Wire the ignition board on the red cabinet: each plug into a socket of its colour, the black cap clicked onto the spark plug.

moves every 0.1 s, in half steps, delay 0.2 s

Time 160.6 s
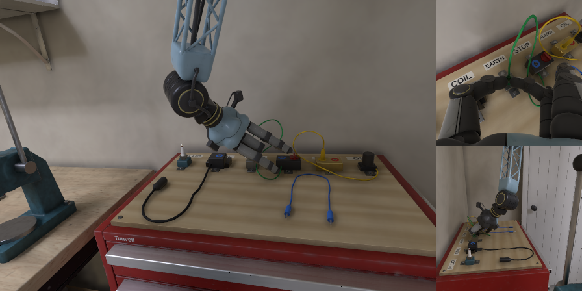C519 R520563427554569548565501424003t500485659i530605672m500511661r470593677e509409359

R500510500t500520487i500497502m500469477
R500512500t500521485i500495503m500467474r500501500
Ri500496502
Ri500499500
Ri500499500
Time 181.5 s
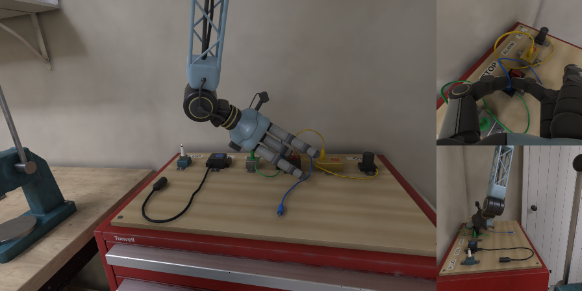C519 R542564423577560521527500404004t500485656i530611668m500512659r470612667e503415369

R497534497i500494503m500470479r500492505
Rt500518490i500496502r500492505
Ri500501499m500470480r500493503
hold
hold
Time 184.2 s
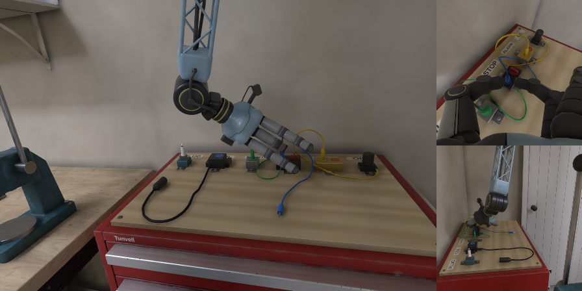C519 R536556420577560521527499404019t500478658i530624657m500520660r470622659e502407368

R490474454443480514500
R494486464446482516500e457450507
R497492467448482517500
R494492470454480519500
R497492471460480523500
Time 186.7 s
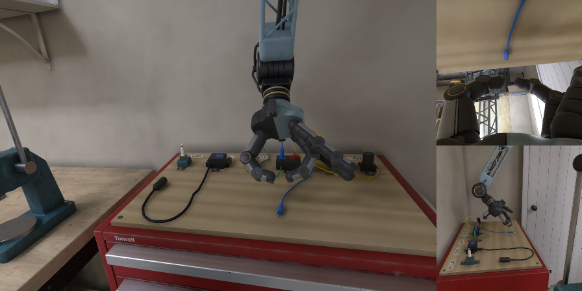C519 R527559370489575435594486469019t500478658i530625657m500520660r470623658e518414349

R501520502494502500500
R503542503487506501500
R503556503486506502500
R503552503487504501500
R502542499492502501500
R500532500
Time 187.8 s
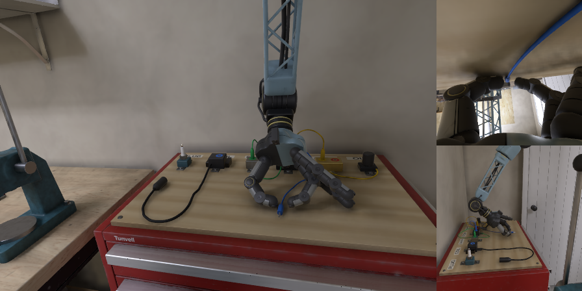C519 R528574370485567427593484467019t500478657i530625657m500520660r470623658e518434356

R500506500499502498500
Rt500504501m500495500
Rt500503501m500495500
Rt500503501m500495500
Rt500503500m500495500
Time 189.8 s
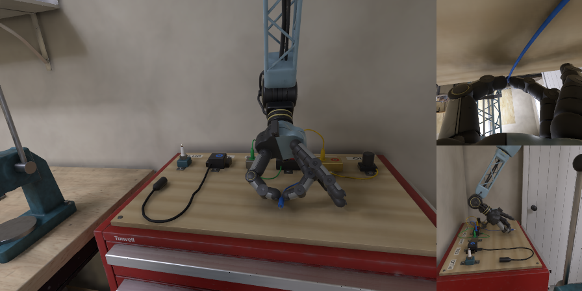C519 R528568370485567428593484466003t500484658i530605671m500510661r470603673e518429355

hold
R499496503i500499500r500502498
R494478511498498490500i500498500r500499500
R488458522500494478500i500498501r500497502
R477436540504490462500t500509495i500497501m500485491r500495502
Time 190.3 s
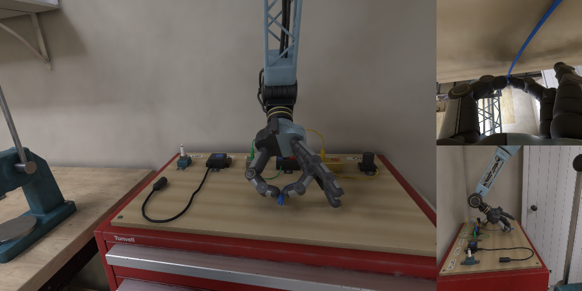C519 R528567370486567427593483466003t500484658i530598675m500510661r470603672e517427356

R469426551507488448500t500511493m500482488
R466432559516488438500t500512492m500480486
R464450560523486434500t500515490m500476483r500496501
R465464557529486439500t500517489m500474481
R465472557536488444500t500517488m500473480
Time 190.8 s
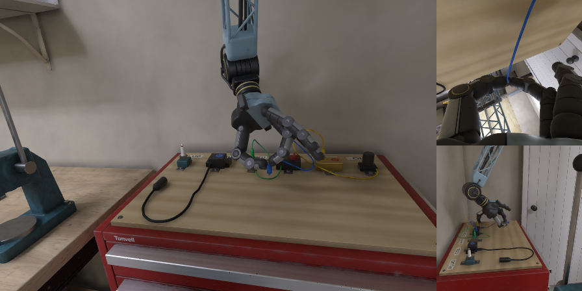C519 R523553381517571432583452471003t500484658i530594676m500510660r470598675e502407367

R469478556539488452500r500499501
R469488551542488461500
R472494548545490469500
R476496547549490476500
R477498544549490482500
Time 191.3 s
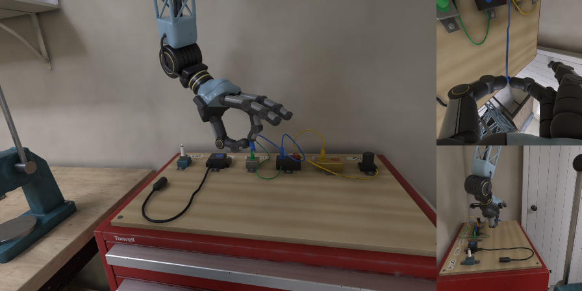C519 R515546398560571463555429456003t500484659i530594676m500510660r470595676e472389382

R477498544549490487500e470482506
R476500547551490492500e500490494
R475502551553490498500e517496489
R475502551555488503500e526500485
R476504553553490509500e538506482
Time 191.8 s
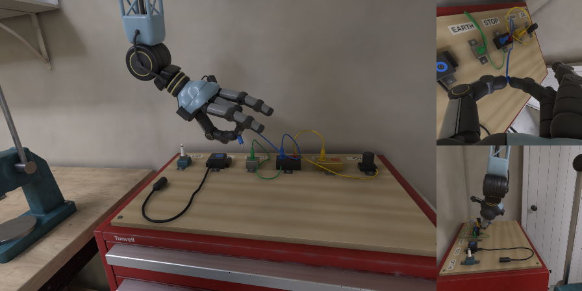C519 R509545410571570496551445434003t500484659i530594676m500510660r470594676e465385383

R474510554548490513500e549516482
R477516555541490516500e555524482
R479518554535490516500e557530481
R482516551530492516500
R485514543526494515500
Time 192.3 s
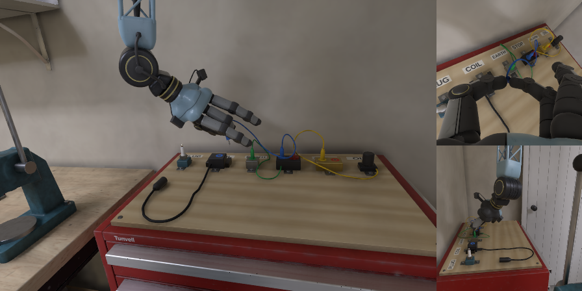C519 R501548427562569536561485423003t500484659i530594676m500510660r470594677e477389379

R492510527517496510500
hold
Rm500475482
Rt500514490i500498501m500479486r500498501
Rt500511493i500495502m500484491r500495502
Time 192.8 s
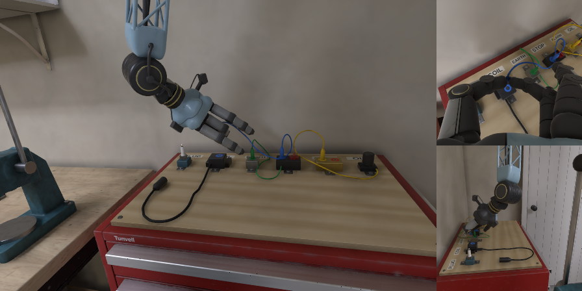C519 R498550435555568548565502424003t500484659i530594676m500510660r470594677e483393376

Rt500509494i500497501m500487493r500497501
Ri500499500r500499500
Ri500502499m500487492r500502499
hold
R497506497502500499500
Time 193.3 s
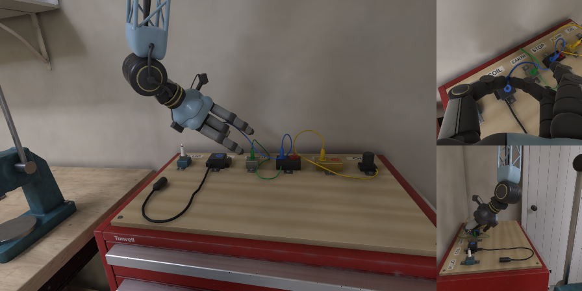C519 R498550434555568549565502424003t500484658i530591678m500510661r470591678e484393376

R488516492504500500500i500502499r500502499
R487522490504500500500
R491522493504500500500
R497522497
R499520498
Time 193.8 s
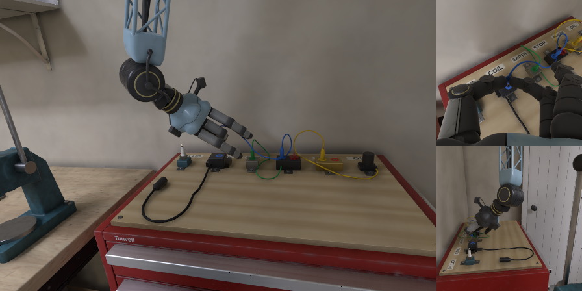C519 R496554433555567550565504424003t500484658i530594676m500510661r470594676e485398378

R500518500
R500516500
R500514500
R500512500
R499508498
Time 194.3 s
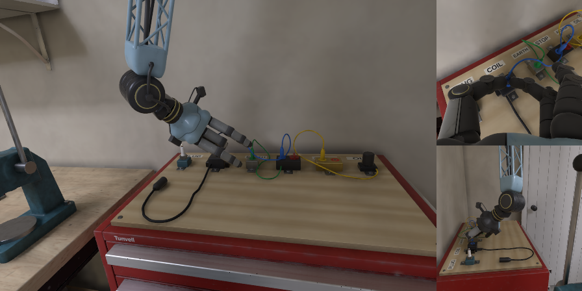C519 R496559433555566551565505424003t500484658i530594676m500510661r470594676e486403379

Rm500486491
Rt500511493i500501500m500483489r500501500
Rt500513492m500480487
Rt500515490m500477484
Rt500519486m500471477
R500504500t500520486m500469476
R500506500t500522485m500468475
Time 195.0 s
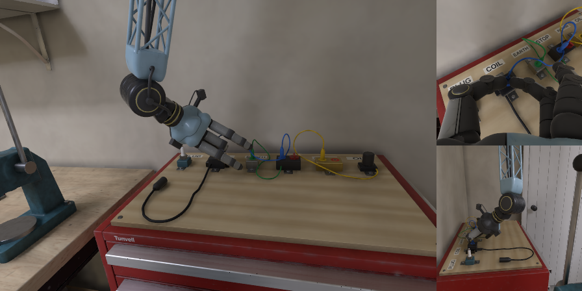C519 R496560433555566551565505424003t500484658i530595676m500510661r470595676e487404379

R500508500
R500510500
R500510500
hold
R500508500
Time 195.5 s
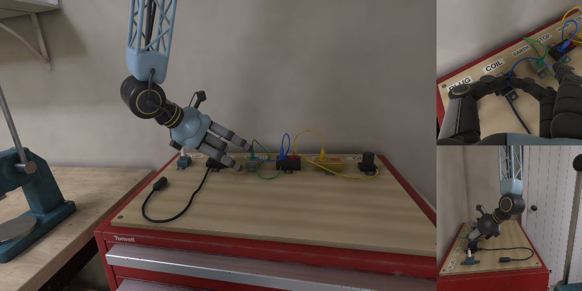C519 R496561433555566551565505424003t500484658i530595676m500510661r470595676e487405380

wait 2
R500504500t500518487m500471479
R500502500t500508496m500487493
Rt500499500m500499500
R500500500m500501500
R503502503500500496500t500499500
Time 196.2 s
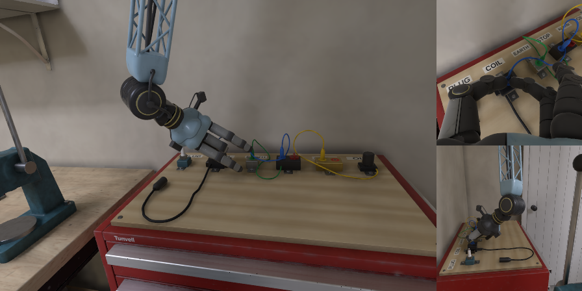C519 R496561433555566551565505424003t500484659i530595676m500510661r470595676e487405380

R507502508503500490500t500499500m500502500
R508502510503500486500t500497500m500503500
R508502510501502487500t500493500i500507497m500508500r500507497
R505502507501502493500t500492499i500516491m500509499r500517491
R501502502501500497500i500517490m500507499r500517490
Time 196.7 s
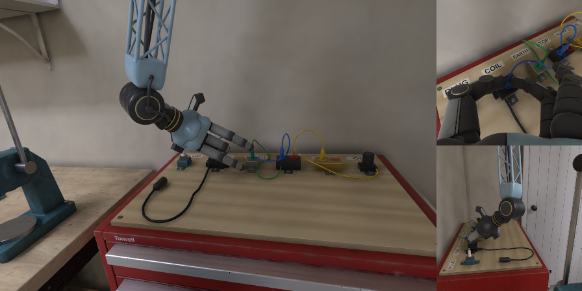C519 R497562434559562552565501424008t500482658i530595676m500513661r470595676e485408382

Rt500499499i500516490m500502499r500515490
R500500500t500505500i500517488m500497500r500516487
Rt500507501m500495500r500512490
Rm500495500
Rt500504500m500495500
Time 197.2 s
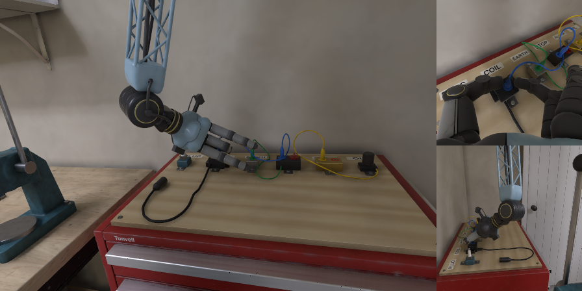C519 R498562435561560552565500424015t500479658i530622659m500518660r470622659e484410384

Rt500500499m500495500
Rt500498500m500495500
Rt500502498i500499500m500494497r500499501
Rt500511494i500496503m500484489r500496504
Rt500519489i500493506m500475481r500493505
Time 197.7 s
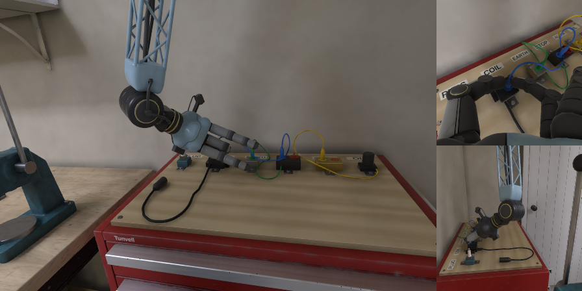C519 R498562435561560552565500424008t500481658i530624658m500512660r470624657e484410384

Rt500520487i500492506m500473479r500492506
Rt500520488i500492506m500472480r500492506
R499506498i500492506m500471480r500492505
R499514498t500516491i500492505m500475484r500492505
R499520498t500512494i500492505m500479488r500492505
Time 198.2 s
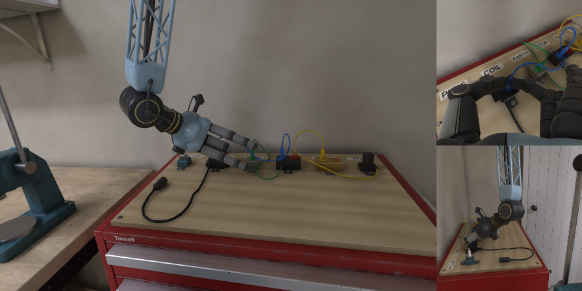C519 R498562435561560552565500424004t500484657i530614665m500511659r470615664e484410384

R500524500t500513493i500492505r500492505
R499528498t500515492i500492505m500475485r500493504
R499534498t500516491i500492505m500473482r500493504
R498534496t500518490i500492504m500470480r500494503
Ri500495502r500495503
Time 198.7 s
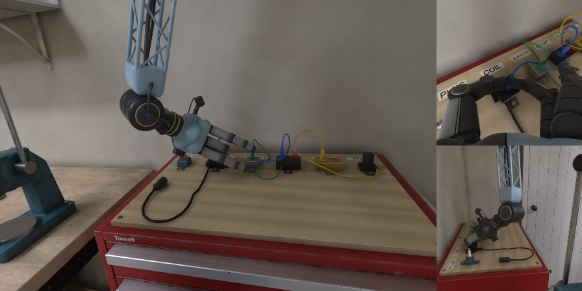C519 R498564435561560552565500424004t500485656i530602673m500511658r470603671e484412385

Rr500495503
Ri500498501r500496503
hold
hold
R501516497
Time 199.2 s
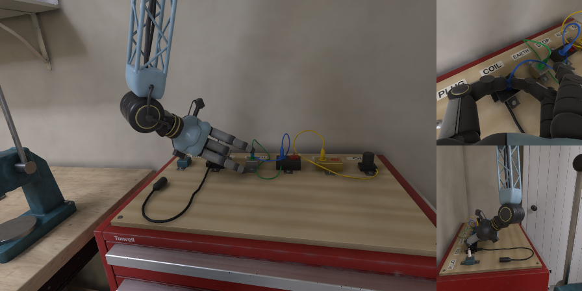C519 R498565435561560552565500424004t500485655i530595676m500512658r470596676e484413385

R501510497
R501504497
R501498497
R502498499
hold
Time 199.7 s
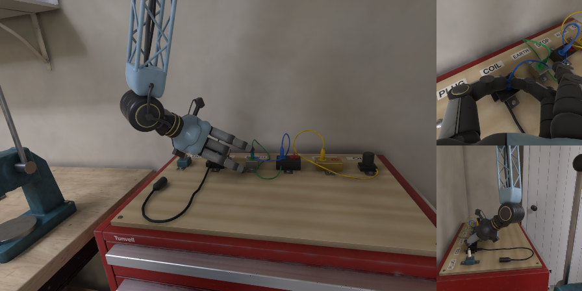C519 R498564435561560552565500424004t500485656i530595677m500511659r470595677e484412385

hold
R500498500
R500496500
hold
hold
Rt500510495m500483491
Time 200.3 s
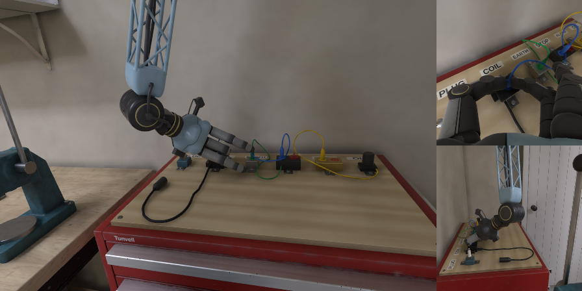C519 R498564435561560552565500424004t500484657i530595677m500511659r470595677e484412385

Rt500500499m500499500
Rt500499500m500499500
Rm500500499
Rt500500499m500500499
Rt500499499m500500499
Rt500498499m500502499
Rt500498499
Rt500498499
Rt500499500i500502499r500502499
R493492494t500497501i500516492m500505500r500515491
R485476484t500493502i500520488m500508501r500521488
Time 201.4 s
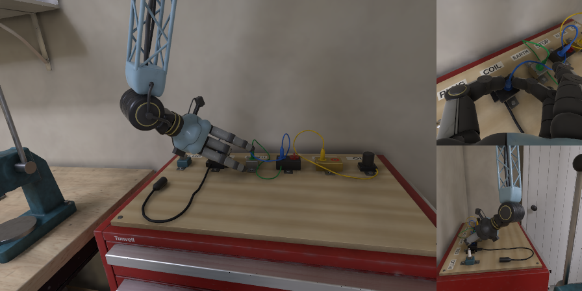C519 R498564435561560552565500424012t500480656i530595677m500515659r470595677e484411384

R479458474t500490502i500520487m500511501r500522485
R478442466t500492501i500511491r500515489
R475438460487486495500t500496500i500511491r500506495
R467444457466466486500i500507495r500507494
R458458461450450479500r500508493
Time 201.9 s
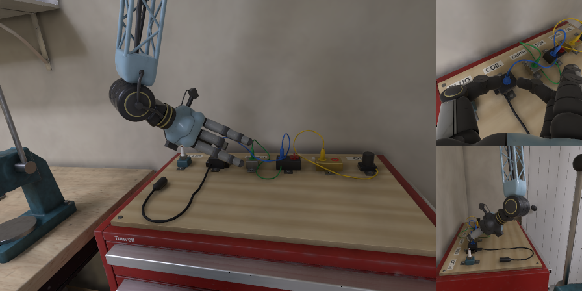C519 R494556430561560552565500424030t500472658i530614666m500525660r470617664e482403382

R456474471445438475500i500505496r500505496
R456486477442430474500i500505495r500504497
R459490480444426473500
R462492481448426474500
R466494481453424474500
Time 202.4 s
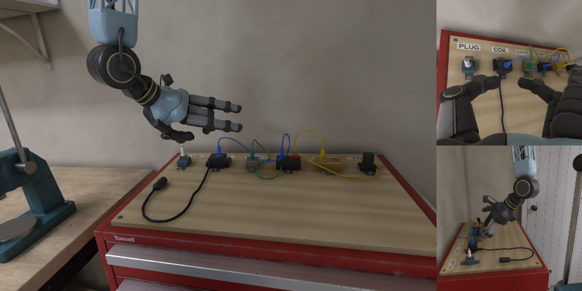C519 R483546421549571550587462470033t500471657i530622659m500527660r470624658e465383381

R467496483456422472500
R470496484460420471500i500501500
R468496485464420469500
R467500483469418467500
R468502481477418464500
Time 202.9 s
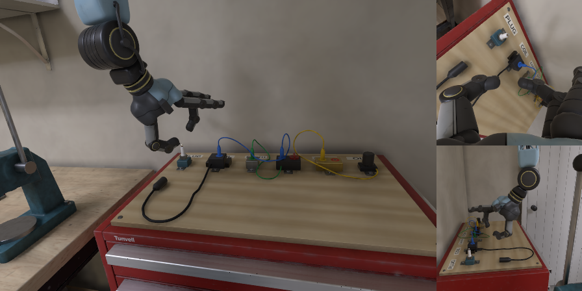C519 R474545416534581547566444550033t500471657i530625657m500527660r470624658e446373383

R471504482482418462500e449514523
R469508482484418461500e444524527
R469514482486418460500
R470524484489418457500
R470536484491418456500
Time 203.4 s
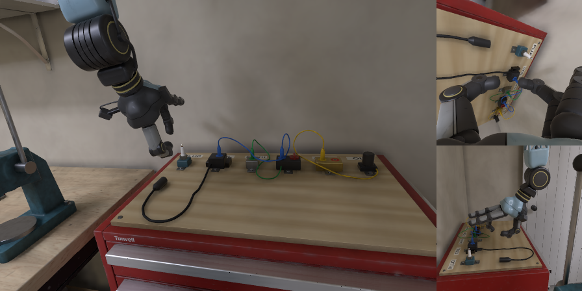C519 R465546411524582551490449586033t500471657i530625657m500527660r470624658e431375388

R472542485493420457500
R475544486494424459500
R482538488496438465500
R485528491499456472500
R491516495502474484500
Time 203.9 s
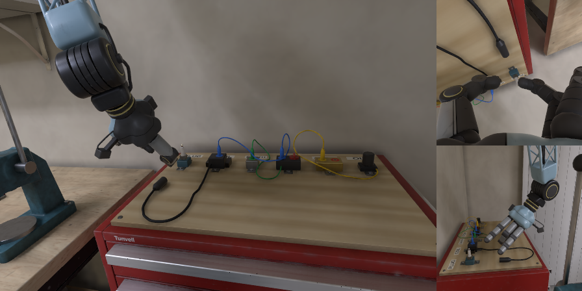C519 R457555408514580559419475553033t500471657i530625657m500527660r470624658e410395400

R497508497501488493500
hold
hold
hold
hold
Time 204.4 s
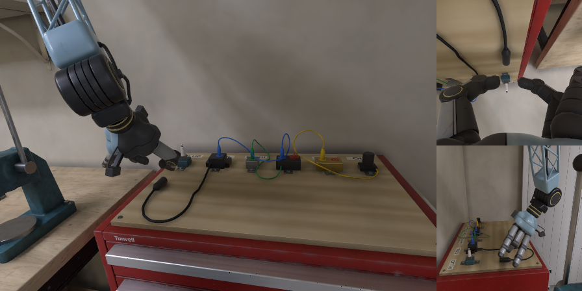C519 R455559406511578562406487532033t500471657i530625657m500527660r470624658e402406403

hold
R500520500506502500500
R499542498513502499500
R499554498514502498500
R499550498512500497500
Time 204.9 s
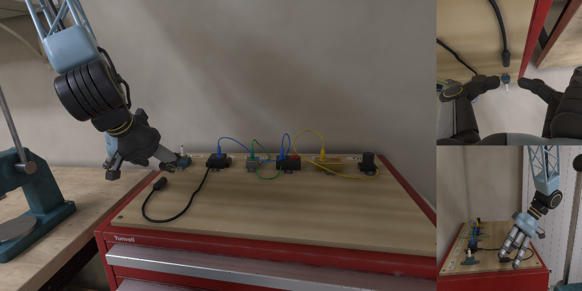C519 R455562406511576564407486533033t500471657i530625657m500527660r470624658e402409404

R499540498508500499500
R499532498
R500524500
R502518499
hold
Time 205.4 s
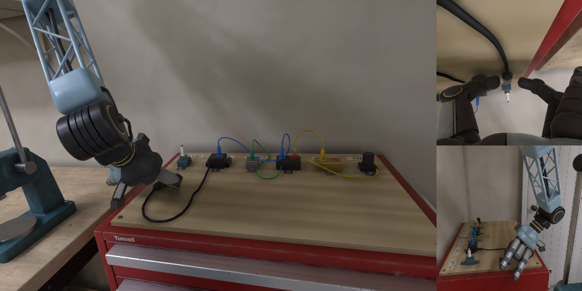C519 R455573406512571569407485532033t500471657i530625657m500527660r470624658e404427409

R499504498t500499501
Rt500501501m500498500
Rt500504501m500495500
Rm500495500
Rm500495500
Rt500503501m500495500
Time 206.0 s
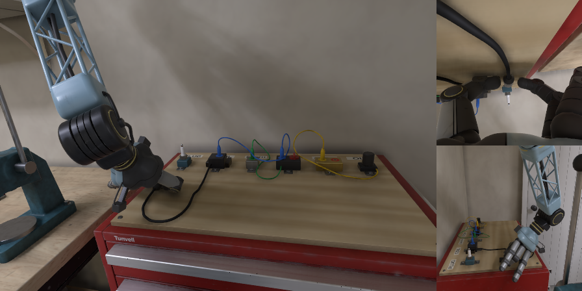C519 R455574406513571569406485532028t500473657i530625657m500524660r470624658e404430409

Rm500495500
Rt500503501m500495500
Rt500503501m500495500
Rt500504500m500499499
Rt500502499i500499501m500494497r500500499
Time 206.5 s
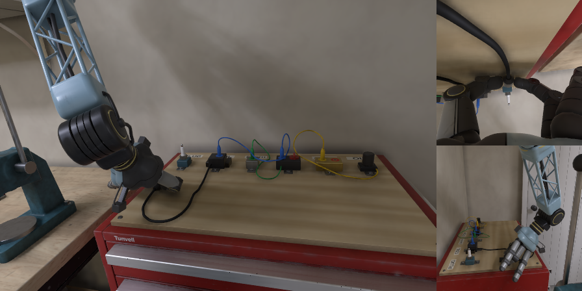C519 R455574406513571569407485532018t500476658i530625657m500518660r470624658e404430409

Rt500508495i500496503m500484491r500497502
R498504501t500513492i500492506m500475484r500494505
R498502501t500515491i500493506m500474483r500493505
R498496501t500516492i500492506m500473483r500494504
R500488500i500492506r500496503
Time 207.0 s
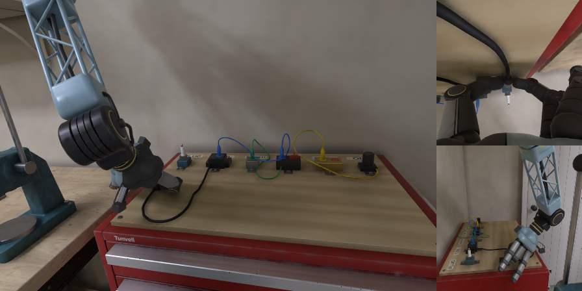C519 R455574406512571569407485532014t500479657i530618662m500515660r470614666e404430409

R500482500t500515492i500492506m500475484r500499501
R499480498t500512494i500492505m500480488r500499500
R500476500t500508496i500492505m500485492r500498501
R500476500t500507497i500492505m500487493r500499501
R500484500i500492504r500496502
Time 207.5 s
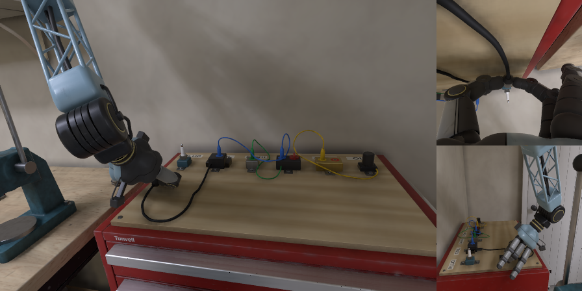C519 R455570406512571569407485532013t500479657i530608670m500515660r470607671e404426409

Rr500497502
hold
R500500500i500496502r500498501
R500496500500502500500t500508496i500496502m500486492r500500499
R502476506495512509500t500509496m500485492r500501499e500452489
R505454511490522519500m500485491r500499500e489414479
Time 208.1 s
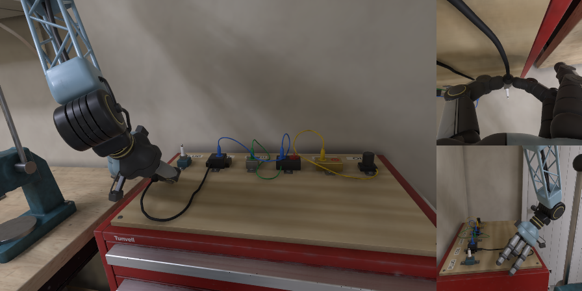C519 R455568406512571569407485532014t500478657i530598675m500515660r470603673e403423408

R507438517487534527500t500511495m500481489r500496502e471384466
R506430519485542532500t500513493m500478486e466374453
R505432522486550534500t500515492m500476484r500496502e491370445
R508446520488558535500t500517490m500473481r500497501e534374445
R512456523492564538500t500519489m500469478r500497501e567386447
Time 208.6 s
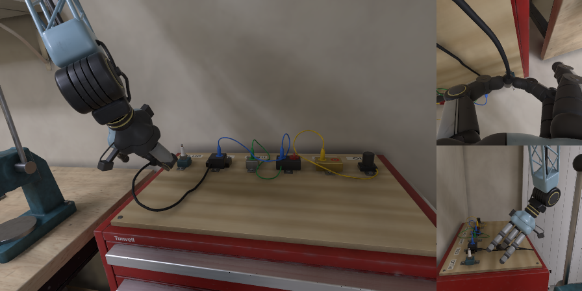C519 R456556409513579560421472554013t500479657i530595677m500515660r470600674e399401401

R512464525494568539500m500469477r500497501
R509466527496572538500t500519488
R508470525499574535500
R508472525500574532500
R508480525504574531500
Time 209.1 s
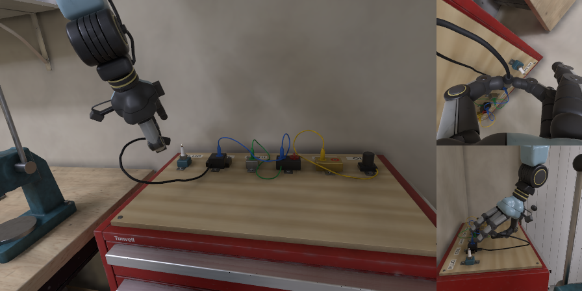C519 R459545415516587546478458588013t500479657i530595677m500515660r470595676e414374388

R509488527509576529500
R509494527511576528500
R509496527515574526500
R511498526519574525500
R511498526522574523500
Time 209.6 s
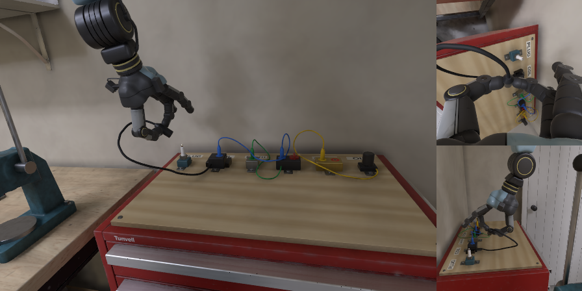C519 R461540422521590538550457575013t500479657i530595677m500515660r470595676e426365381

R510500524527574519500
R508500525531572518500
R508502525535570516500
R509504527539570516500e512526519
R512508530543568515500
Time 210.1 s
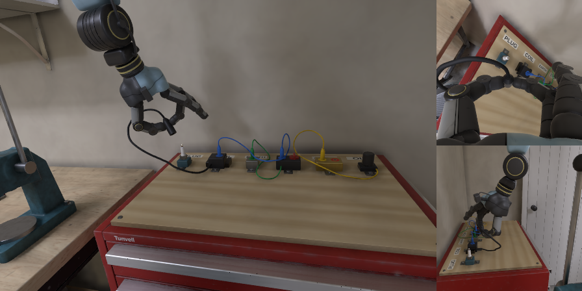C519 R464540429529586541592462514013t500479657i530595677m500515660r470595676e430367381

R511512532545564514500
R511518532545558514500
R512518530543550511500t500521488m500468477
R510514524533538508500
R504510516524524505500
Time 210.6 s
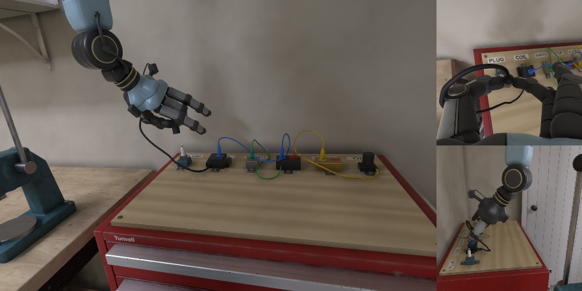C519 R467542437545574549583484447013t500479657i530595677m500515660r470595676e436376388

hold
R500502500504502500500t500519489i500499500m500469479r500498501
Rt500516491i500496501m500473483r500495502
Rt500513494i500495502m500478488r500493503
Rt500510495m500482490r500496502
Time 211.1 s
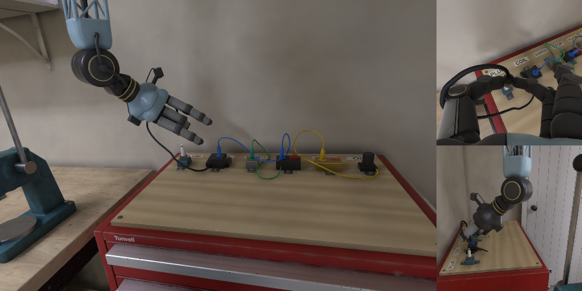C519 R469544441552567553571499430013t500479658i530594677m500516661r470595676e440384391

Ri500501500r500501500
Rr500503499
Ri500503498r500503498
R500502500
R501510502
R500520504
R500522504499500503500
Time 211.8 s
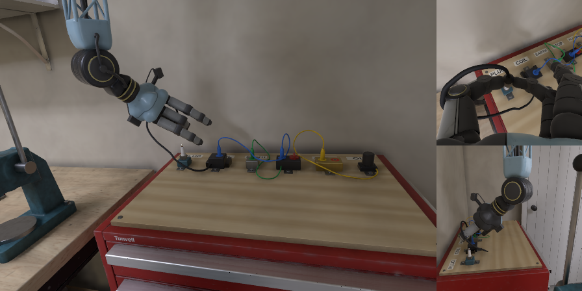C519 R469544441552567553572499430013t500479658i530592677m500515661r470592677e440384391

R498522505
R499520503
R500520500
R500518500i500501500r500501500
R499518498
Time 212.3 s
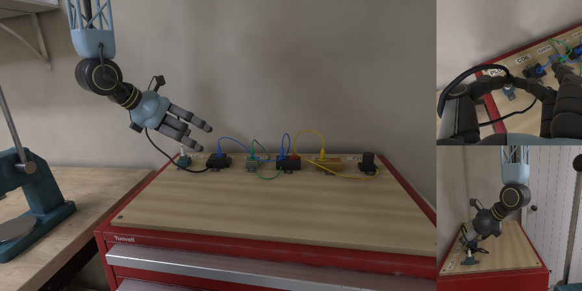C519 R469550442552568553571500430013t500479658i530593676m500515661r470593677e441389394

R499516498
R500516500
R500516500
R500514500
Rt500511495m500481490
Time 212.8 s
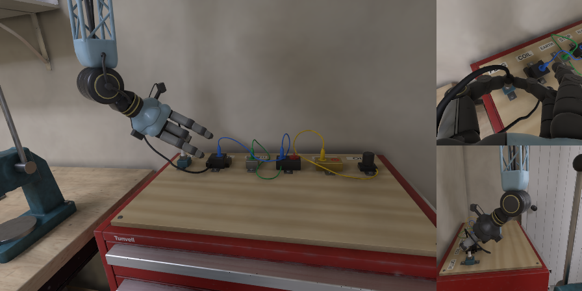C519 R469555442552568553572500430013t500479658i530594676m500515661r470594676e441393396

R500504500t500513494m500478487
Rt500515492m500475484r500501500
Rt500517491m500472482
R500506500t500520488m500468477
R500516500t500521487m500466475
R500524500r500499500
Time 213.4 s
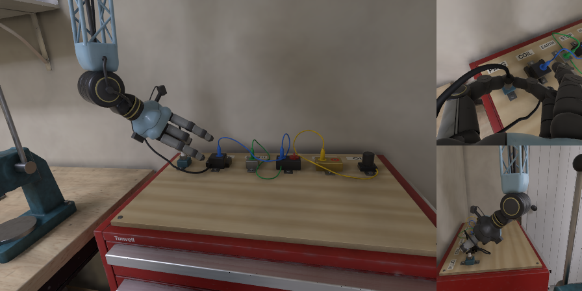C519 R469556442552568553572500430013t500479658i530594676m500515661r470595676e442395397

R500530500
R500532500t500521488m500466476
R502540499
R502536499
R502538499
